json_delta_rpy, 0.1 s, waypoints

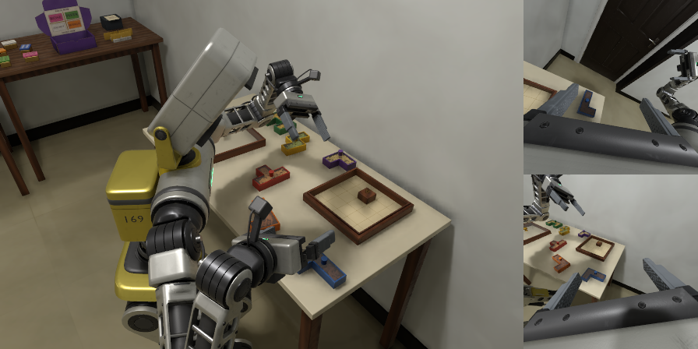R 290 -283 396, 58 72 -38, 81 -47 36, 110. L 364 93 367, 32 -82 -47, -77 -52 38, 110. Base. Camera 208 -778 917, 3 79 -61, 100 -4 -1

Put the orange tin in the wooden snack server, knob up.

{"right": {"position": {"x": 0.5, "y": 0.2, "z": 0.7}, "rotation": {"roll": 0.0, "pitch": -0.1, "yaw": 0.0}}, "left": {"position": {"x": 0.1, "y": 0.7, "z": -0.7}}, "base": {"forward": 0.6, "left": 0.4, "turn_left": 0.0}}
